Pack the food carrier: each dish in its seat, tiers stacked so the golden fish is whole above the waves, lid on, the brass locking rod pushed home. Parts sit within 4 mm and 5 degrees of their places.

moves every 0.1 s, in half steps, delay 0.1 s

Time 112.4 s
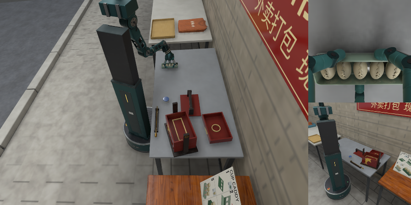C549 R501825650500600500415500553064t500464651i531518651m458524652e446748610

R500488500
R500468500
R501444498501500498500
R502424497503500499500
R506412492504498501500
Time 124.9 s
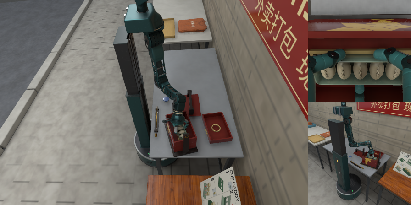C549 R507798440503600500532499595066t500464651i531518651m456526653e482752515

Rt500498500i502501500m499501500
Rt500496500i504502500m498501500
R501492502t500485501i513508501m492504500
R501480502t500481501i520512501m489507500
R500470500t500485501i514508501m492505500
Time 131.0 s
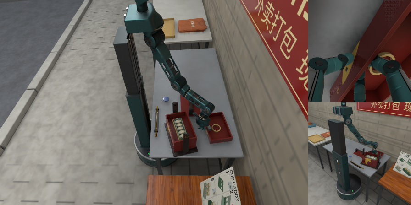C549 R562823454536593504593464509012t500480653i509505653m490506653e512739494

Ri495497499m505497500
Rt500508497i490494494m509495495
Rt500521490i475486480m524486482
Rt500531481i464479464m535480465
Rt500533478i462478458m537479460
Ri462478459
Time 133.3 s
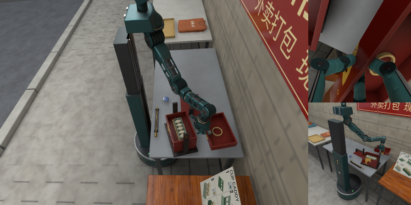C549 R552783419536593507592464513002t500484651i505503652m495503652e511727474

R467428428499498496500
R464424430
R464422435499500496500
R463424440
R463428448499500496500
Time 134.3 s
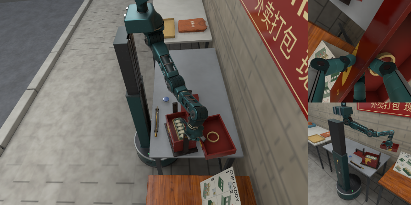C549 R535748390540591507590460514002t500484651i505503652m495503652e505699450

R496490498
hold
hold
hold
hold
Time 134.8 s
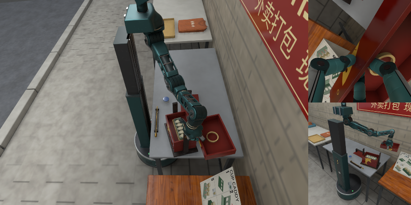C549 R534747389540591507590460514002t500484651i505503652m495503652e504697449

B494500494
B485500484
R493496500501502497500 B473501473
B463501462
R482494498 B454502453
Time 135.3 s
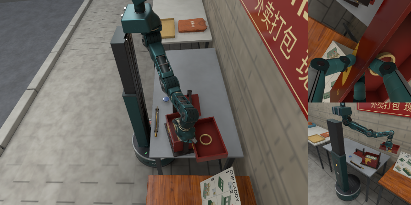C549 R520747385540592504591460508002t500484651i505503652m495503652e495697447

Ri462478460 B446503445
R491494502500500497500 B440503439
B436504436
B433504432
B432504431
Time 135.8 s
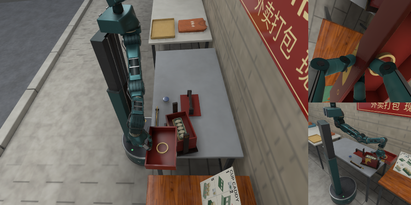C549 R455747380540591496591459488002t500484651i505503652m495503652e449696445

R497496503 B434504433
B437504436
B442504442
B449503450
B457502459
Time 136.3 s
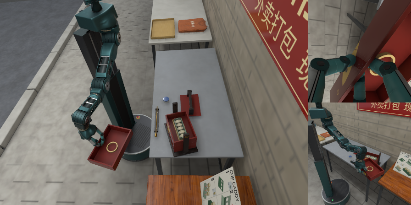C549 R386747390539591486585459467002t500484651i505503652m495503652e395696455

R512498499 B466502468
B477501477
B489501490
R510500497 B497501501
B501501513
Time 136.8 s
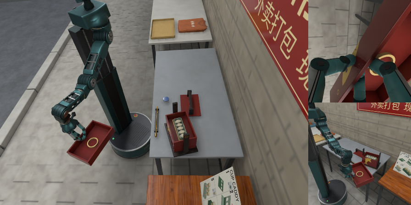C549 R362746399537591482582459460002t500484651i505503652m495503652e373696464

B501501526
R504496502 B500501540
B500501551
R498496504 B500501562
R502498501 B500501568
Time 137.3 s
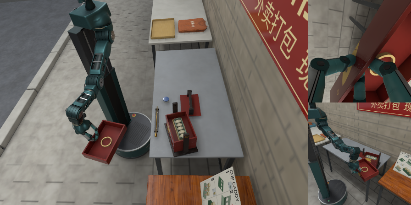C549 R385746398539591488587459471002t500484651i505503652m495503652e383696464

R504498500500498500500 B500501574
R504498501 B500501576
B499501575
B499501572
B500501567
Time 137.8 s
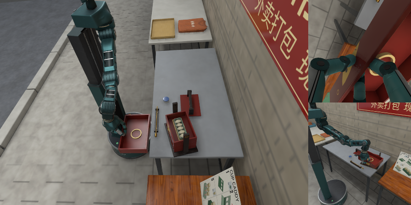C549 R428747405540592500592460496002t500484651i505503652m495503652e408696469

B500501559
B499501548
R499498498 B499501536
B499501523
R494496499 B500501510
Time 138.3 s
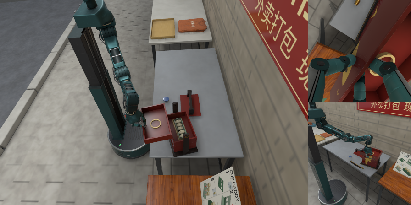C549 R455747417539592507591460513002t500484651i505503652m495503652e424696477

R493496497499502496500 B507501505
B518501509
B531501513
B543501515
B553501520
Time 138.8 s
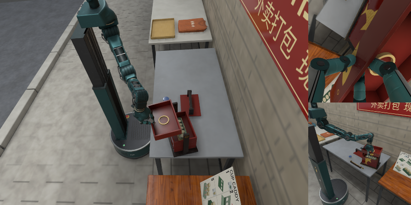C549 R470746421541591509589458518002t500484651i505503652m495503652e435697480

R509500504 B560501525
R505498504 B563501528
B563501530
B560501529
B554500526
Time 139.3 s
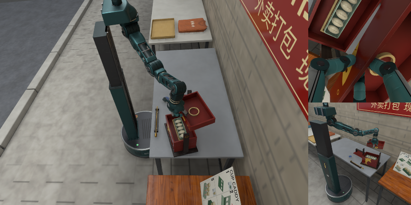C549 R515747433539591513587459528002t500484651i505503652m495503652e475697488

B545500522
B535500518
R489494498 B522499511
B510499503
R486494496501500497500
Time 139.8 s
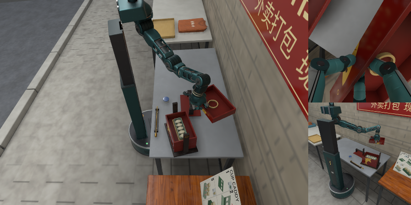C549 R547747445537591516585460534002t500484651i505503652m495503652e502697496

hold
hold
hold
hold
hold
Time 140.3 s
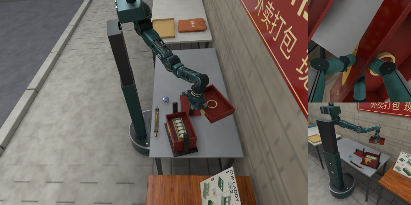C549 R545746445538591516584459534002t500484651i505503652m495503652e502697496

hold
hold
R487514498500502500500 B500500500
R476532498501506502500
R464550496501508504500
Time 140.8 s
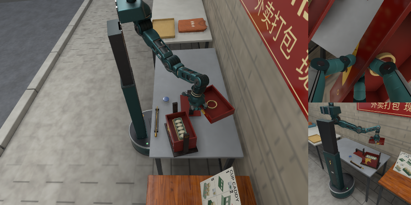C549 R544749445537592516585460534002t500484651i505503652m495503652e502697496

R458556494499510503500
R447562495499512503500
R444560497498512501500
R446556496500512500500
R453550498500510500500
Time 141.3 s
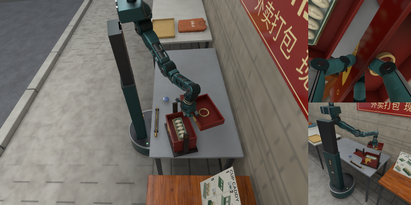C549 R532765443535593511589463525002t500484651i505503652m495503652e495709498

R461542499498508501500
R466538499498508501500
R472530499500506500500
R478522499500504500500
R487512500
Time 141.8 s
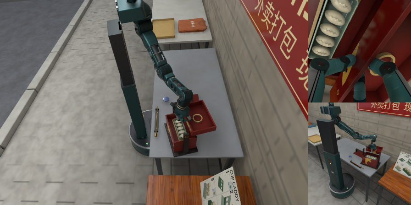C549 R523775443535593508591464519002t500484651i505503652m495503652e489717501

R494502500499502498500
hold
hold
R480500498
R456504496502500499500
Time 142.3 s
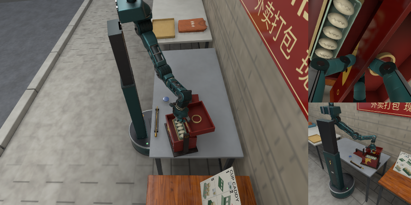C549 R521777443535593507592464518002t500484651i505503652m495503652e488718501

R438508492
R432508488
R431508486
R434508487
R441506489
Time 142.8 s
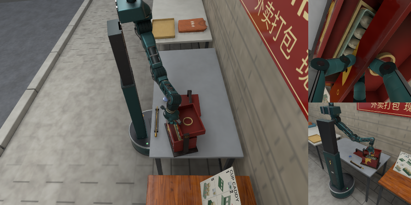C549 R504780440535593508592464518002t500484651i505503652m495503652e480722501

R450504490
R461504493
R471504495
R485500499
R496498499
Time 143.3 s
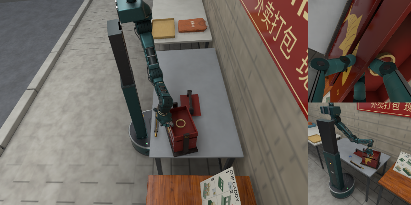C549 R493781438535593508592464518002t500484651i505503652m495503652e474723500

hold
hold
hold
R498502501
R498506501
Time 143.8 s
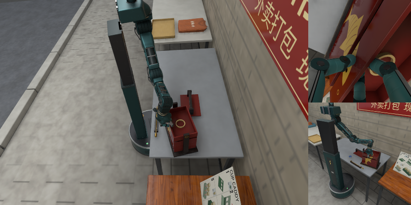C549 R493781438535593508592465518002t500484651i505503652m495503652e474723500

R498508501
R500506500
R500508500
R500508500
R501506502
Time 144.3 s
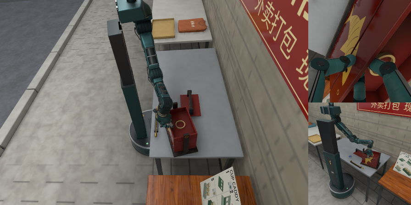C549 R493784438535593508592465518002t500484651i505503652m495503652e474723500

R501504502
hold
R498500501
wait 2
R498502501500500500500t500527483i466481466m532481468
R498500501t500512492i485492485m514492486
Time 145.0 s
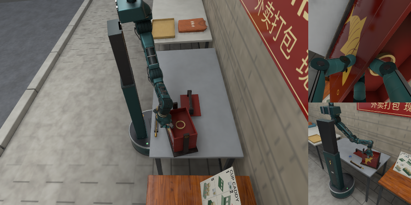C549 R493785438535593508592465518002t500484651i505503652m495503652e474723500

Rt500493500i511506498m489506499
Rt500486502i521512501m479512501
R500498500t500485503i523513502m479512503
R500496500t500489502m484509502
R501484502t500497500i506504500m494503500
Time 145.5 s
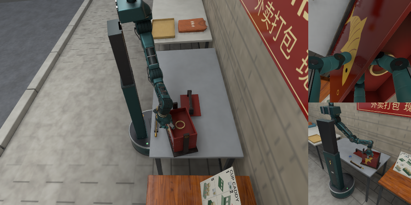C549 R493785438534594508592465518034t500472652i521512652m479512652e474723500

R501466502t500501500m499501500
R499448503496498501500i499499500
R498438505491494503500t500501500
R491440516480486509500
R484446527471480514500
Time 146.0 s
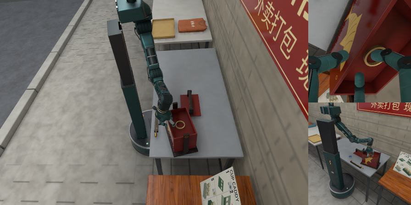C549 R493777438534594506592466520045t500470653i527515652m473515652e474725502

R479454537469478515500
R477458542471480514500
R477462538476482511500
R479468531482484509500
R487482517
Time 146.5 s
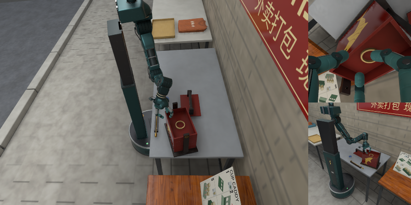C549 R488763446523596487590485542044t500470653i526515652m474515652e473738517

R496496506497498503500
hold
R502500499
hold
hold
